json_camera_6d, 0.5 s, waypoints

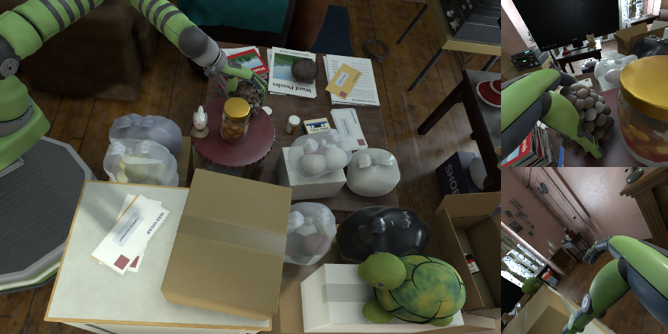R -465 271 562, 84 -7 53, 35 82 -45, 118, tips 15 -28 141, 23 110 144, 6 110 144. L -21 -196 1107, 11 68 73, -96 25 -9, 90, tips 15 13 145, 23 -91 144, 6 -93 144. Camera 1157, 12 -48 -87
{"right": {"position": [-0.465, 0.271, 0.562], "rotation": [0.406, -0.569, -0.715, 0.352, 0.820, -0.452], "gripper": 0.118, "thumb": [0.015, -0.028, 0.141], "index": [0.023, 0.110, 0.144], "middle": [0.006, 0.110, 0.144]}, "left": {"position": [-0.021, -0.196, 1.107], "rotation": [0.240, 0.694, -0.679, -0.965, 0.249, -0.086], "gripper": 0.090, "thumb": [0.015, 0.013, 0.145], "index": [0.023, -0.091, 0.144], "middle": [0.006, -0.093, 0.144]}}

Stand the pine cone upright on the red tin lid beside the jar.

{"right": {"position": [-0.464, 0.271, 0.562], "rotation": [0.405, -0.569, -0.716, 0.353, 0.819, -0.452], "gripper": 0.118, "thumb": [0.015, -0.028, 0.141], "index": [0.023, 0.110, 0.144], "middle": [0.006, 0.110, 0.144]}, "left": {"position": [-0.021, -0.197, 1.107], "rotation": [0.241, 0.695, -0.678, -0.965, 0.249, -0.088], "gripper": 0.094, "thumb": [0.015, 0.016, 0.143], "index": [0.023, -0.093, 0.144], "middle": [0.006, -0.096, 0.145]}}
